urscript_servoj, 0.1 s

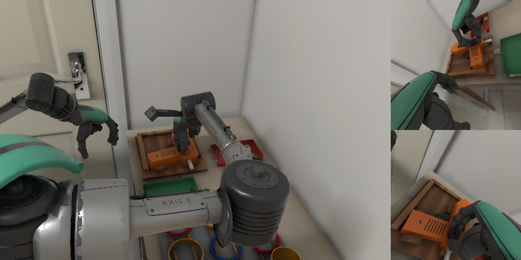R joints 88 47 -89 96 78 -48 8, 563 -104 57, -2 -1 -100, 73 69 -2, 17, tips 14 31 124, 24 64 124, 6 63 124, -10 41 62, -21 39 56. L joints 41 30 -47 135 22 -103 51, 406 49 93, 0 0 -100, -98 18 0, 66, tips 15 -6 124, 24 -88 125, 7 -87 125, -10 -40 66, -21 -39 59. Torso joints 233. Base. Camera -71 -519 659, 70 41 -58, 53 -85 3
servoj([1.5293, 0.8165, -1.5597, 1.6754, 1.3589, -0.8414, 0.1436]) # right
rq_move(209) # right
set_thumb([0.014, 0.031, 0.124]) # right
set_index([0.024, 0.064, 0.124]) # right
set_middle([0.006, 0.063, 0.124]) # right
set_ring([-0.010, 0.041, 0.062]) # right
set_little([-0.021, 0.039, 0.056]) # right
servoj([0.7136, 0.5265, -0.8247, 2.3493, 0.3780, -1.7992, 0.8874]) # left
rq_move(79) # left
set_thumb([0.015, -0.006, 0.124]) # left
set_index([0.024, -0.088, 0.125]) # left
set_middle([0.007, -0.087, 0.125]) # left
set_ring([-0.010, -0.040, 0.066]) # left
set_little([-0.021, -0.039, 0.059]) # left
set_torso([0.233])
set_base([0.000, 0.000, 0.0000])

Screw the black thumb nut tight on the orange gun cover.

servoj([1.4942, 0.7910, -1.5284, 1.7763, 0.9783, -1.0136, 0.7764]) # right
rq_move(250) # right
set_thumb([0.017, 0.050, 0.117]) # right
set_index([0.023, 0.056, 0.123]) # right
set_middle([0.006, 0.055, 0.121]) # right
set_ring([-0.010, 0.041, 0.060]) # right
set_little([-0.020, 0.040, 0.054]) # right
servoj([0.7141, 0.5265, -0.8236, 2.3490, 0.3791, -1.7992, 0.8868]) # left
rq_move(78) # left
set_middle([0.006, -0.088, 0.125]) # left
